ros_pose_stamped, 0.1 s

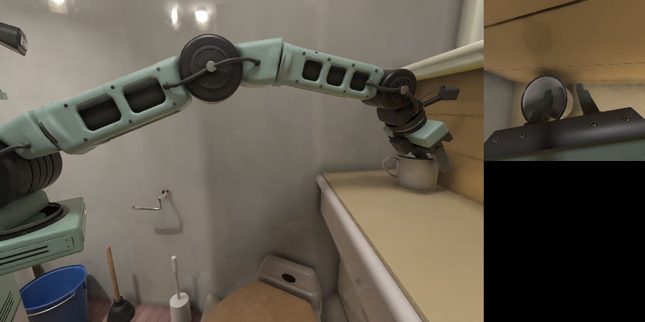R 996 -464 931, 65 -22 -73, -44 -89 -12, 45. Camera 364 -642 1064, 52 82 -23, 84 -54 -4
pose: {position: {x: 0.9964, y: -0.4635, z: 0.9309}, orientation: {x: 0.900, y: -0.231, z: 0.369, w: 0.030}}
gripper: {position: 0.0450}

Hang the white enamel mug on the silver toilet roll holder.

pose: {position: {x: 0.9968, y: -0.4636, z: 0.9303}, orientation: {x: 0.900, y: -0.231, z: 0.368, w: 0.030}}
gripper: {position: 0.0050}
